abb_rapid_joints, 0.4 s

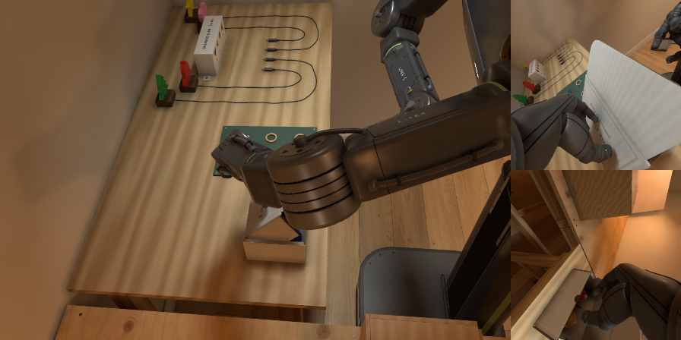R joints 27 23 -98 120 -23 -76 13, 293 36 169, 62 -25 -74, 27 96 -10, 16, tips 13 19 104, 13 60 105, 5 36 63, -9 33 55, -18 32 50. L joints 82 24 -123 80 114 -39 -46, 470 78 166, -11 26 -96, 0 97 26, 25, tips 13 -13 105, 13 -65 105, 5 -36 62, -8 -34 56, -18 -33 51. Torso joints 934. Base. Camera 344 646 983, 15 -61 -78, -99 -12 -10
T_ROB_R: MoveAbsJ [26.7,23.4,-97.5,120.0,-23.2,-76.4,12.6], vmax, fine, tool0;
T_ROB_R: g_MoveTo 16.4;
T_ROB_R: Set_thumb [12.8,19.1,104.4];
T_ROB_R: Set_index [12.5,59.6,105.0];
T_ROB_R: Set_middle [5.2,36.5,62.9];
T_ROB_R: Set_ring [-8.5,33.4,55.1];
T_ROB_R: Set_little [-18.3,32.3,49.9];
T_ROB_L: MoveAbsJ [82.1,23.6,-123.5,80.0,113.7,-38.7,-45.7], vmax, fine, tool0;
T_ROB_L: g_MoveTo 24.9;
T_ROB_L: Set_thumb [12.7,-13.0,104.5];
T_ROB_L: Set_index [12.9,-64.8,105.2];
T_ROB_L: Set_middle [5.1,-36.3,62.5];
T_ROB_L: Set_ring [-8.4,-34.0,55.7];
T_ROB_L: Set_little [-18.2,-32.8,50.5];
Set_torso [933.7];
Set_base [0.0,0.0,0.0];

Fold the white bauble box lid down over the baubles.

T_ROB_R: MoveAbsJ [26.5,23.5,-97.2,120.1,-23.1,-76.4,12.2], vmax, fine, tool0;
T_ROB_R: g_MoveTo 16.2;
T_ROB_R: Set_thumb [12.9,19.8,104.5];
T_ROB_R: Set_index [12.7,59.7,104.7];
T_ROB_R: Set_middle [5.2,36.4,62.9];
T_ROB_R: Set_ring [-8.6,33.8,54.4];
T_ROB_R: Set_little [-17.6,32.5,49.1];
T_ROB_L: MoveAbsJ [80.7,22.8,-126.8,81.1,112.1,-33.8,-43.6], vmax, fine, tool0;
T_ROB_L: g_MoveTo 25.8;
T_ROB_L: Set_thumb [12.7,-13.5,104.5];
T_ROB_L: Set_index [12.7,-66.8,105.3];
T_ROB_L: Set_middle [5.8,-36.4,62.1];
T_ROB_L: Set_ring [-8.5,-34.5,55.5];
T_ROB_L: Set_little [-18.0,-32.8,50.7];
Set_base [0.2,0.1,0.0];
